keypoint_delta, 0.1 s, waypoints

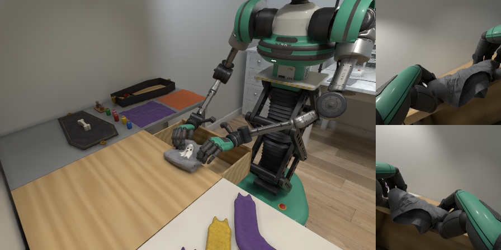R -45 553 767, -16 57 -81, -46 -77 -45, 4, tips 16 37 123, 21 56 125, 4 57 125, -12 55 122, -28 53 109. L 29 551 688, -70 62 -34, 46 77 45, 4, tips 16 -40 122, 20 -59 125, 3 -59 124, -12 -54 121, -28 -55 109. Base. Camera 1330, -2 50 87, 100 5 0

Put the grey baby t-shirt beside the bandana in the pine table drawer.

R500492500498497498502503502t501517494i499488496m500494498r500496498l500499500 L500493500498495498502501502t501487495i500510497m500504498r500500500l500500500 B500500500
